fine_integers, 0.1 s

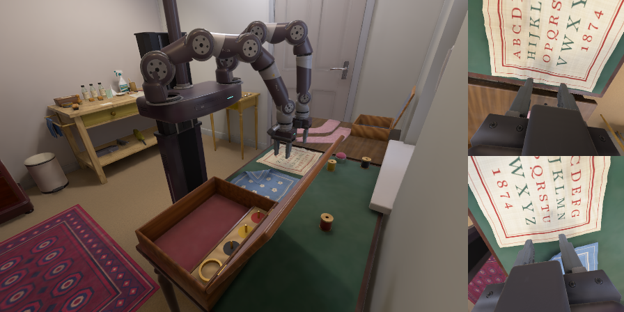R 363 166 809, -1 -1 -100, 100 -1 -1, 46. L 366 363 805, -1 0 -100, -100 0 1, 46. Base. Camera 728 -639 1269, -56 69 -47, 80 60 -6
36325,16571,80906,22297,22065,-257,4567,36613,36337,80550,22153,-22196,-50,4604,0,0,0

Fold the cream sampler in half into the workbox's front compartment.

36447,16507,77696,22295,22207,-118,4567,36601,36125,77221,22215,-22219,-31,4604,-3,9,1
